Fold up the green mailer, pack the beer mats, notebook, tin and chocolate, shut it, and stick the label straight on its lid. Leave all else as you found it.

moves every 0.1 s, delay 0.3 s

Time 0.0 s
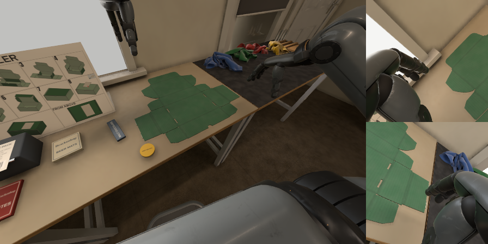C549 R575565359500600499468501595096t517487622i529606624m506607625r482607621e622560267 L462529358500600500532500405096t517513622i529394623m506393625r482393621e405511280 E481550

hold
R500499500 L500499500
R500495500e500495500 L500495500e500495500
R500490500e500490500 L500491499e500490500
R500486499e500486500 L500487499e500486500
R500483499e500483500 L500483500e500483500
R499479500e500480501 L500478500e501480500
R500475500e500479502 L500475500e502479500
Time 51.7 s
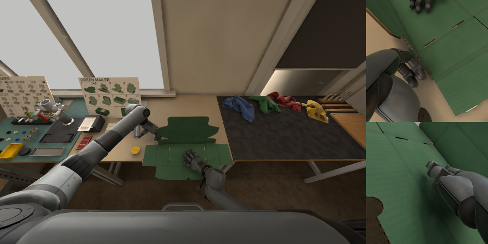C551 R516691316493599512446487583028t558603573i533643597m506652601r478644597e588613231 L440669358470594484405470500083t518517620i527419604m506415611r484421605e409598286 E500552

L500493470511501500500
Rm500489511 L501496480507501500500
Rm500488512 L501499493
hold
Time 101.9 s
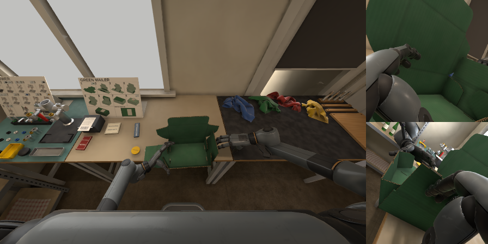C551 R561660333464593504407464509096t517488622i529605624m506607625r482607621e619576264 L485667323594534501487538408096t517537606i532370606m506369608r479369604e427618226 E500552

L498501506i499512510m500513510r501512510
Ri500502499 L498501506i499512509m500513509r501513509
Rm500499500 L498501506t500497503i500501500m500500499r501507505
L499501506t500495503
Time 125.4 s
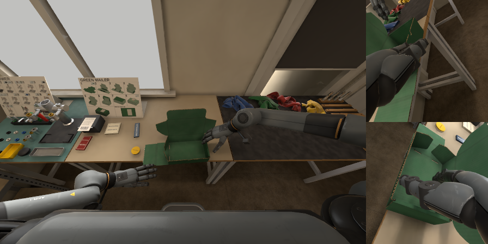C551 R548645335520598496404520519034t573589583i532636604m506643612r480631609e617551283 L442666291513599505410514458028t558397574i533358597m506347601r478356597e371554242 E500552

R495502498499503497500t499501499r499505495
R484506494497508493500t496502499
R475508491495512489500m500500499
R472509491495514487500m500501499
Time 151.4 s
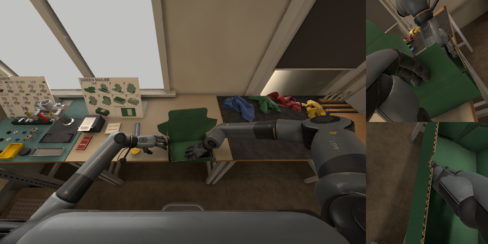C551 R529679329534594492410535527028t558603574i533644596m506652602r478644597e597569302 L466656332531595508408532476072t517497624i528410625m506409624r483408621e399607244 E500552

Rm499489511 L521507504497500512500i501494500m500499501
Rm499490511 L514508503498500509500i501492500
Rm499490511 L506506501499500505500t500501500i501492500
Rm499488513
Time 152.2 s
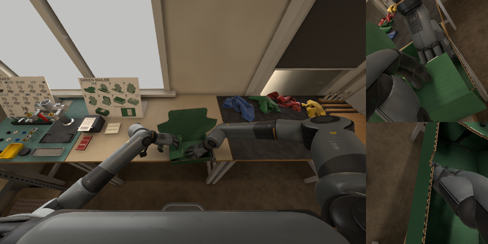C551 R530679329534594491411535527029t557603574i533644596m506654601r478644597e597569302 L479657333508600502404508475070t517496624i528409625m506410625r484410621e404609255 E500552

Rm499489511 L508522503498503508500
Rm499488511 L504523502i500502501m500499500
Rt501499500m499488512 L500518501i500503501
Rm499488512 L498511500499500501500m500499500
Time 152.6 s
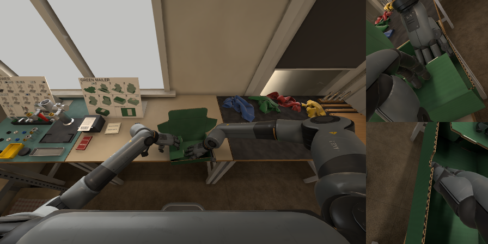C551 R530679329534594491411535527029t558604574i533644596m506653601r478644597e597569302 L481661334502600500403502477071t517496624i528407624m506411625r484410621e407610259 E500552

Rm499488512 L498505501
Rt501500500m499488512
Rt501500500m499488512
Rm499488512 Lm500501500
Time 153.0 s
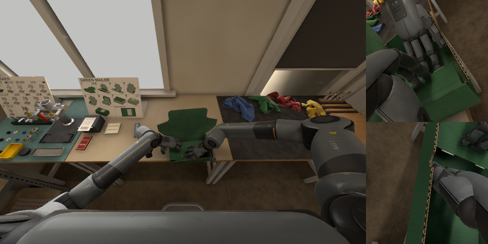C551 R530679329534594491411535527029t557603574i533644596m506653601r478644597e597569302 L481667334500600500402500478071t517497624i528410625m506409625r484410621e408611259 E500552

Rt501500500m499487512 L499505504500501500500
Rm499487512 L498511507500502500500
Rm499487512 L497514510500503500500
Rt502499500m499487513 L497515511500503500500
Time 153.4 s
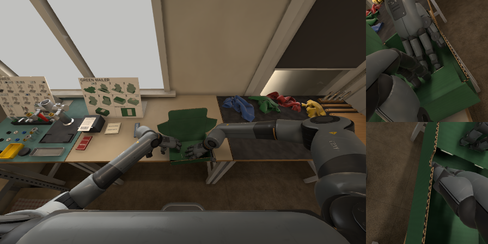C551 R530679329534594491411535527029t557603574i533644596m506653601r478644597e597569302 L481667334500600500402500478071t517497624i528410625m506409624r484410621e408611260 E500552

Rm499487513 L497515510500503501500m500502500
Rm499487513 L497514509500503501500
Rm499487513 L497510507
Rm499487513
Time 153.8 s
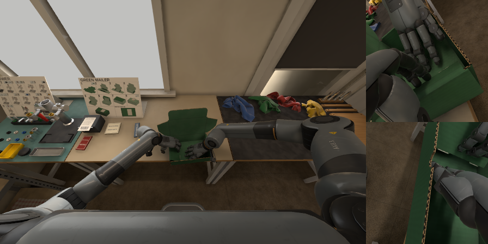C551 R529679328534594491411535527029t558603574i533644596m506653601r478644597e597569302 L480673338500600500401500483071t517497624i528410625m506409624r484410621e409611264 E500552

Rm499487512
Rm499487512 L500501501i500501500
Rm499488512 Lt500499500i500499500r500501500
Rm499488512 L499501503t500495500m500500501r500505500
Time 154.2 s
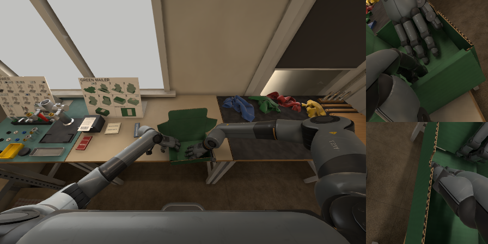C551 R529679329534594491410535527029t558603574i533644596m506653602r478644597e597569302 L479676340500600500401500485070t517497624i528410625m506410624r484410621e410610265 E500552

Rm499488512 L497500506
Rm499488512 L495500505t500496500i500499500r500499500
Rm499488512 L494501503t500496500m500500499r500499500
Rm499488512 L493501501t500496500
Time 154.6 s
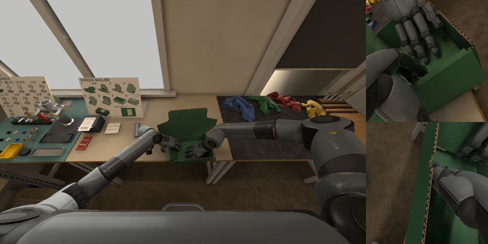C551 R529679329534594491411535527029t558603574i533644596m506653601r478644597e596569302 L479676341500600500401500485068t517493624i528409625m506409625r484412621e410610266 E500552

Rm499488512 L493501500t499500500i500499500m500500499r500500499
Rm499487512 L495501500t500495500i500503500m500502500r500501500
Rm499487512
Rm499488512 L499500501i500504500m500503500
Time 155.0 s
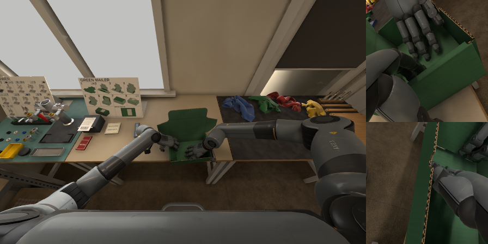C551 R529679328534594491411535527029t558603574i533644596m506653601r478644597e597569302 L477676341499600500401499485066t517489624i528407625m506407624r483409621e409610266 E500552

Rt502500499m499488512 Lt500496499i500504500m500504500
Rm499488512 Li500504500m500504500
Rm499487512 Lt500497500i500505500m500505500
Rm499487512 L500502501t500498500i500505500
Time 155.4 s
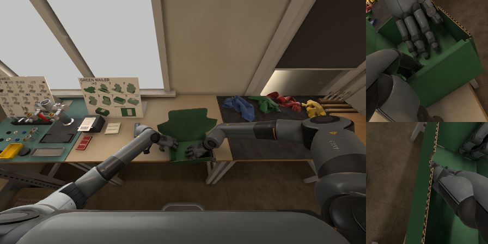C551 R529679328534594491410535527029t558603574i533644596m506653601r478644597e596569302 L476676341499600500401499485059t517485624i528410625m506409624r483409621e409610265 E500552

Rm499487512 L502504501t500498500i500505500m500505500r500501500
Rt502499500m499488512 L503504501t500496500i500505500m500505500r500501500
Rt502499501m499487513 Lt500495500i500505500m500505500r500501500
Rm499487513 Lt500494499i500506500m500505500r500501500
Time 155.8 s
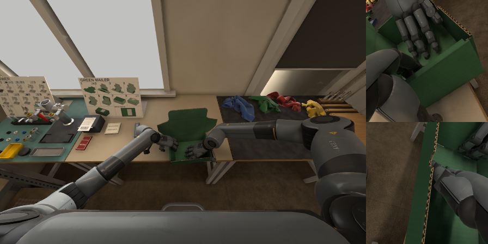C551 R529679329534594491410535527028t558604573i533644596m506653601r478644597e597569302 L477677341500600500401500485051t517481623i527414625m506413624r484410621e409610266 E500552

Rm499487513 Lt500493499i500506500m500505500r500502500
Rt503498500m499488512 Lt500493499i499507500m500505500
Rt503499500m499488512 Lt501493499i499507500m500505500r500502500
Rm499488512 Lt501493498i499508499m500506499r500502500
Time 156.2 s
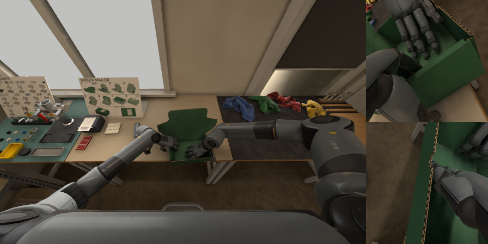C551 R529679328534594491410535527028t558603574i533644596m506653602r478644597e596569302 L477677341500600500401500485041t517475623i527418625m506417624r484412621e410610266 E500552

Rt502499500m499488512 L499501501t501493498i499509499m500507499r500502500
Rt503499500m499488512 Lt500493499i499509499m500507499r500502500
Rm499488512 Lt500494499i499509499m500507499r500502500
Rm499488512 Lt500494499i499510499m500507499r500503500
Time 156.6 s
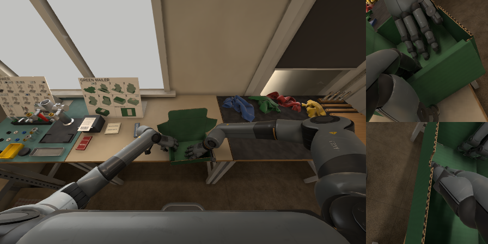C551 R529679328534594491410535527029t558603574i533644596m506653602r478644597e596569302 L477677341500600500401500485029t518467621i526422625m506421624r484414621e410610266 E500552

Rm499488512 Lt500494499i499511499m500507499r500503500
Rm499488512 Lt500494498i499511498m500508499r500503500
Rm499488511 Lt501492498i499512498m500509499r500503500
Rm499488511 Lt501491497i499513497m500509498r500503500
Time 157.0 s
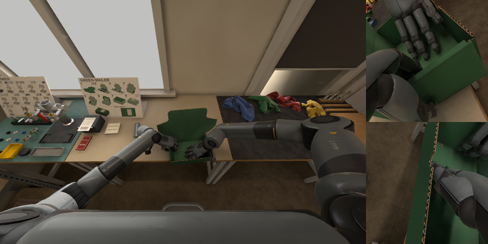C551 R529679328534594491410535527029t558603574i533644596m506653601r478644597e596569302 L478677341500600500401500485020t518461620i526425625m506424624r484417621e410610266 E500552

Rm499488512 Lt501490496i499513497m500509498r500503500
Rm499488512 Lt501489496i499513497m500509498r500504500
Rm499488512 Lt501488495i499513497
Rm499487512 Lt502488495m500508498r500504499
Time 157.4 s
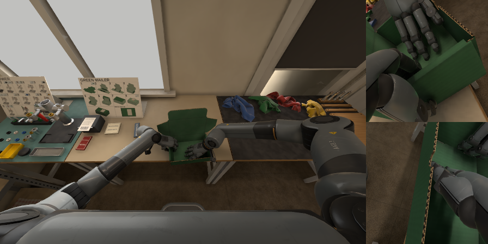C551 R529679328534594491410535527029t558603574i533644596m506653601r478644597e596569302 L477677341500600500401500485015t518459620i526428624m506427624r484420621e410610266 E500552

Rm499487512 Lt502487495i499512497m500508498r500504499
Rm499487512 Lt502487494i499512497r500504500
Rm499487513 Lt502486494i499512497m500507498r500503500
Rm499487513 Lt502485493r500503500
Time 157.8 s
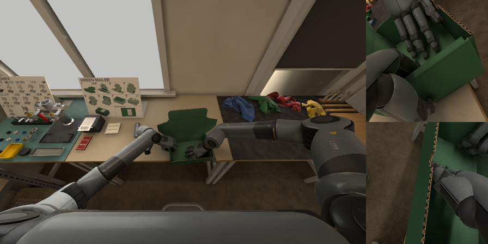C551 R529679328534594491410535527029t558603574i533644596m506653601r478644597e597569302 L477678341499600500401499485007t518456619i525433624m506432624r485425620e410610266 E500552

Rm499487513 Li499512496m500507498r500504500
Rm499488512 Lt502482491i499513496m500507498
Rm499488512 Lt503481491i499514496m500508498r500503500
Rm499488512 Lt503480490r500504499
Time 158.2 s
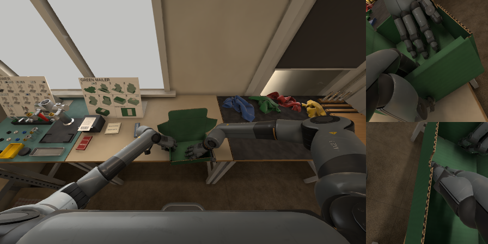C551 R529679328534594491410535527029t558603574i533644596m506653601r478644597e597569302 L477677341499600500401499485004t518455619i525435624m506433624r485429620e410610266 E500552

Rt503499499m499488512 Lt503479489i499515495m500509497
Rm499488512 Lt503478488i499516495m500510497
Rm499487512 Lt504477487i499517494r500503500
R505505496496500492500t502499500m499487512 Lt504476486m500510496
R503486495495505492500m499487512 Lt504474486i499518494m500511496
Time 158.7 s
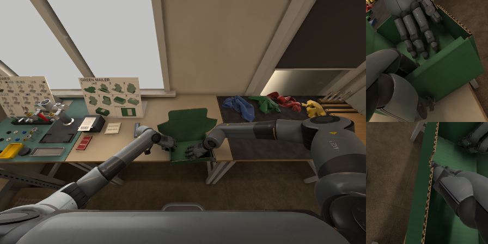C551 R530679328534594491411535527029t558603574i533644596m506653601r478644597e597569302 L477677341500600500401500485004t518455620i525435624m506434624r486432620e410610266 E500552

R501464494494509492500m499488512 Lt504474485r500504499
R495449496496507494500m499496505 L498500503
R491447497498503496500t500500501m500507494e511491493 L496500504500501500500t505473484i499519493
R487455497498501497500t499501500m500508493e512520483 L494500506500502500500
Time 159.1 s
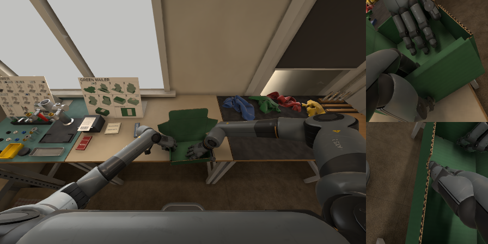C551 R530671326538591485415541532024t559603574i533644596m506642612r478644597e598564302 L477677341500600500401500485003t517455620i525436624m506434624r486433621e410610265 E500552

R484467498m500506493e504537482 L494500509
R479481499499501498500m500505494e491550484 L493501511499502500500
R476492500500503498500e482554485 L492501512499503500500
R474498500500503498500t501500500e475550488 L492501512500503501500
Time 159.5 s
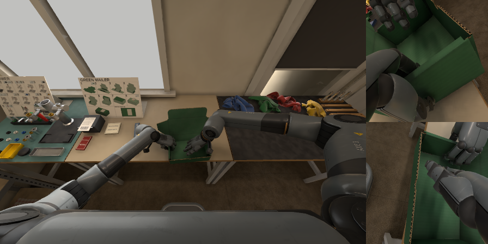C551 R524652325540590482417544534027t559603574i533644596m506649606r478644597e602569297 L475677344500600500401500487003t517455620i525436624m506434624r486433621e410609268 E500552

R473499500500503498500t500499500e471542490 L491501512500502501500
R473499499499503498500t499500500e469535492 L491500512500502500500
R473499498499502499500t496501501e469530493 L492500512500502500500
R474500499500502499500t497502500i500499501e470525494 L493500511500502500500
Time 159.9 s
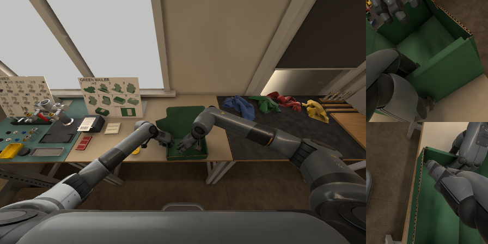C551 R513650325542588479420547537029t561602574i533644596m506652602r478644597e592591291 L472677349500600500400500491003t517455620i525436624m506434624r486433621e411607273 E500552

R474501499500502499500t496502500e470520495 L494500509500502500500
R475504499t500500499i500501498e474514498 L496500506
R478507499t499500500i500502498e480509499
R487505500t501499500 L500500500500500501500
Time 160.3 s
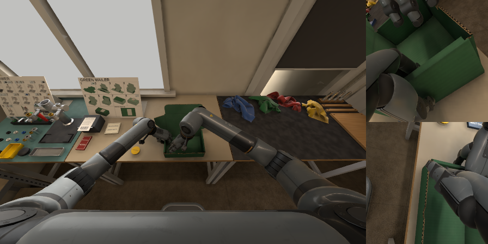C551 R501650324542587476422548539027t558603574i533642598m506652602r478644597e579602288 L469677353500600500400500495003t517455620i525436624m506434624r486433621e412606277 E500552

hold
Ri500502498
hold
hold
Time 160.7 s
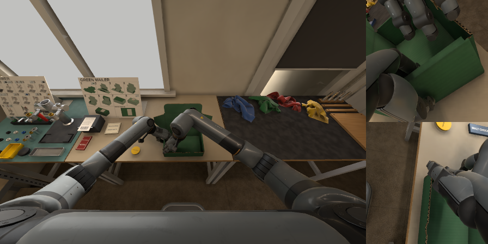C551 R495652324543587477422549539029t558603574i533643596m506652602r478644597e573604289 L468677354500600499400500495003t517455620i525436624m506434624r486433620e412605278 E500552

hold
hold
L500500499
hold
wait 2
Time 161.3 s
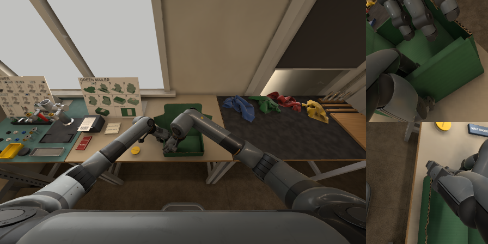C551 R495652324543587477422548539029t558603574i533644596m506652602r478644597e573604289 L468677354500600499400500495003t517455620i525436624m506434624r486433620e412606277 E500552

R500502503501495500500
R500503506502489501500
R499504506502489501500
R499505505501493501500
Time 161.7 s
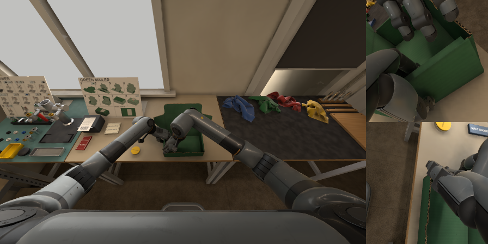C551 R495653325543588480420548536029t558603574i533644596m506652602r478644597e573604289 L468677354500600500400500495003t517455620i525436624m506435624r486433620e412606277 E500552

R500505502501496500500
R500505500 Lt506473484i499518493m500511495r500504499
R500505500500500500500
R500505500
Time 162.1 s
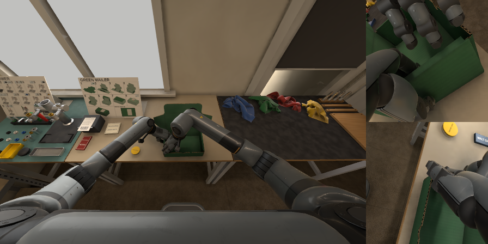C551 R495654327544588485416547528029t558603574i533644596m506652602r478644597e573603290 L468677354500600499400500495003t517455620i525436624m506435624r486433620e412606277 E500552

R500503500
hold
hold
R502505500m500501499
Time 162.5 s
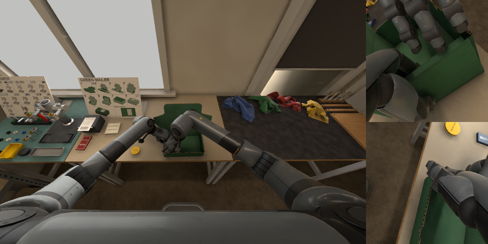C551 R495656327544589486416547528029t558603574i533644596m506652602r478644597e572603290 L468677354500600499400500495003t518455620i525436624m506435624r486434620e412606277 E500552

R504510500
R506512500
R506513501
R504511501m500497504
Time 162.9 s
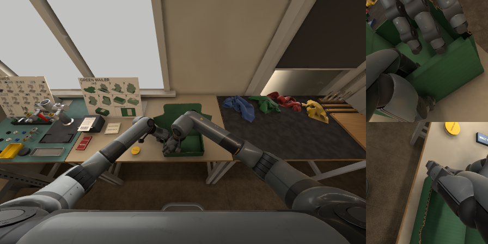C551 R496657327543589486415545528030t558603574i533644596m506654600r478644597e573604289 L468677354500600500400500495003t517455620i525436624m506435624r486434620e412606278 E500552

Rm500496505
hold
R502507502
R503507502m500494508 Lt505478489i499513496m500508497r500502499
